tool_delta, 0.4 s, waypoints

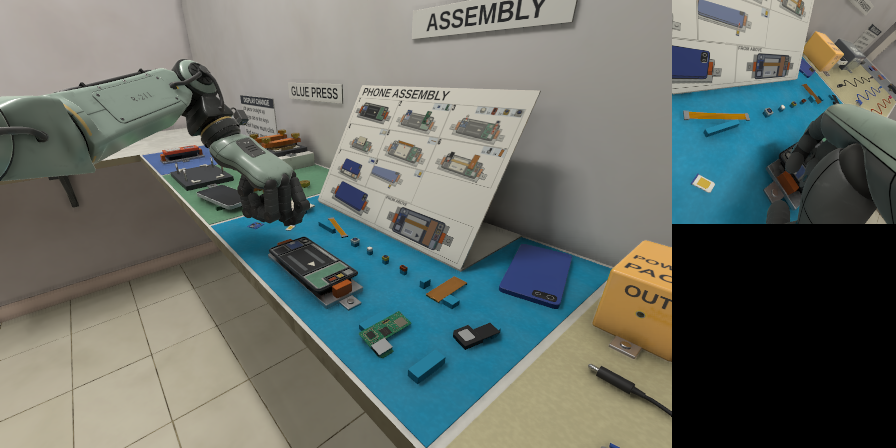R -121 257 554, 0 100 0, 89 0 -46, 20, tips 22 29 130, 23 84 131, 8 51 89, -13 48 80. Camera 301, -2 43 90, 100 4 0

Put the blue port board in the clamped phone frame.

R518465502500500445499t500501499i499501500m500502501r500500500
